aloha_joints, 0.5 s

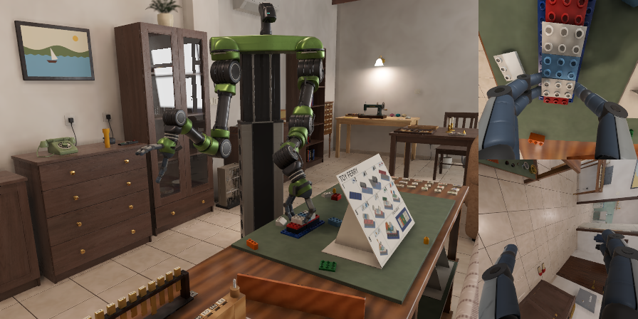R joints 44 7 120 0 -109 1, 466 -593 1056, 61 -60 -52, 36 -38 85, 126, tips 0 -75 146, 12 74 147, -12 74 147. L joints -30 42 41 -37 -70 -103, 662 -48 864, -2 -2 -100, 79 61 -3, 41, tips 0 29 144, 12 -29 146, -12 -30 146. Torso joints 682. Base. Camera 1833 -483 1350, -96 17 -20, 18 98 -3
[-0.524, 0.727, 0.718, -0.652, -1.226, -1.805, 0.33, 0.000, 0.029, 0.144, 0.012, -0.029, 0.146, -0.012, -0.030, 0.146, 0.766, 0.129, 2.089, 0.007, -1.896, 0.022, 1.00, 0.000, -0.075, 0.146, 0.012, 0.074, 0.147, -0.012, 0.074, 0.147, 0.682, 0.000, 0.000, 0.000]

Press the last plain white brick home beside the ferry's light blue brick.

[-0.522, 0.746, 0.654, -0.660, -1.192, -1.779, 0.21, 0.000, 0.003, 0.135, 0.012, -0.009, 0.141, -0.012, -0.009, 0.141, 0.762, 0.135, 2.081, 0.005, -1.896, 0.024, 1.00, 0.000, -0.075, 0.146, 0.012, 0.074, 0.147, -0.012, 0.074, 0.147, 0.681, 0.000, 0.000, 0.000]
